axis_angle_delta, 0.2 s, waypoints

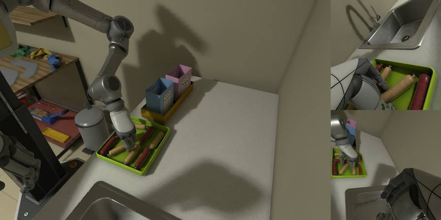R 579 -240 271, 0 0 -100, 70 71 0, 31, tips 15 27 134, 25 74 136, 6 74 135, -11 75 132. L 577 83 20, 3 4 -100, -84 54 0, 17, tips 15 -28 134, 16 -74 135, 7 -47 80, -11 -44 72. Base. Camera 929 -298 607, -33 69 -64, 91 42 -1

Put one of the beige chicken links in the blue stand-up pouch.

right position: 0.0 0.0 0.0; rotation: 0.18 -0.11 -0.98 0.4; thumb: 0.0 0.0 0.0; index: 0.0 -0.1 0.0; middle: 0.0 0.0 0.0; ring: 0.0 0.0 0.0
left position: 0.0 0.0 0.0; rotation: 0.34 0.67 0.66 0.2; gripper: 1.6; thumb: 0.0 -0.1 0.0; index: 0.0 0.1 0.0; middle: 0.0 0.0 -0.1; ring: 0.0 0.1 0.0
base: 0.0 0.0 0.0
